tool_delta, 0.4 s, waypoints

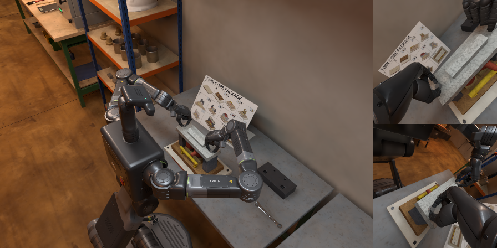R 127 1129 994, 1 100 1, -86 0 50, 5, tips 15 33 124, 15 62 125, 7 44 65, -10 42 58, -22 41 53. L -15 1129 1186, 0 100 0, -94 0 -34, 5, tips 15 -33 124, 16 -63 125, 6 -44 68, -10 -41 60, -22 -40 55. Base. Camera 2185, 0 69 72, 100 0 0

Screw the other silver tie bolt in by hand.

R499501502500500425495t501509497i502490497m500500500r500501500l500500501 L499498501500499426495t502489497i502511497m500500499r500501499l501500500 B500500500
